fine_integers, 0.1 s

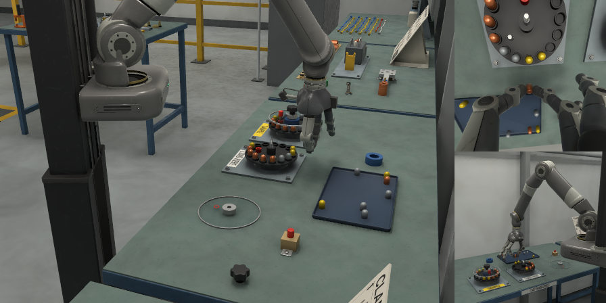R 584 31 92, 2 5 -100, 46 89 5, 8, tips 0 -18 174, 30 96 176, 0 13 176, -30 105 172. Base. Camera 316 -1314 666, 1 91 -41, 100 -2 0
58352,3060,9216,7402,30394,799,832,0,-1840,17433,3034,9578,17568,0,1323,17612,-3034,10473,17239,0,0,0

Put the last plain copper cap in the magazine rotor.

56119,6202,9904,9494,29771,781,0,0,-163,16688,3034,9547,17586,0,-1298,16261,-3034,10824,16999,-1,4,0
